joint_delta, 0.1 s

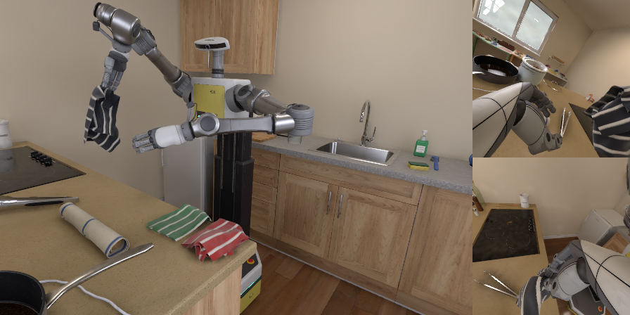R joints 127 21 -112 45 -63 110 -13, 673 -6 1342, 42 0 -91, -51 -83 -24, 0, tips 18 45 132, 24 60 135, 7 60 134, -11 56 132. L joints 44 76 -50 118 65 -15 91, 668 210 1170, 8 -91 -40, -100 -9 0, 42, tips 14 -22 134, 25 -80 135, 7 -80 135, -11 -81 131. Torso joints 803. Base. Camera 1222 1023 1400, -77 -58 -28, -61 79 4

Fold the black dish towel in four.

R489493493463543514560500t500507497i499494498m500498499r500500500 L499499500500499501500500t500500500m500500500r500500500 T501 B500500500
